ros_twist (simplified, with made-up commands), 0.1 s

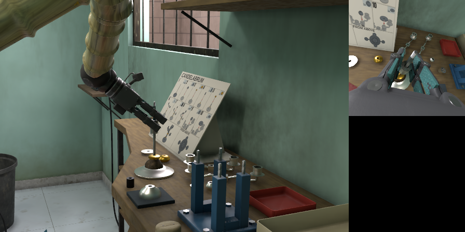R 760 54 985, 75 -17 -64, -22 -98 0, 23. Camera 282 -1122 1259, 41 89 -20, 91 -41 1

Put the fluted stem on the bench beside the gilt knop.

twist: {linear: {x: -0.001, y: -0.002, z: 0.203}, angular: {x: 0.00, y: 0.00, z: 0.00}}
gripper: {position: 0.018}
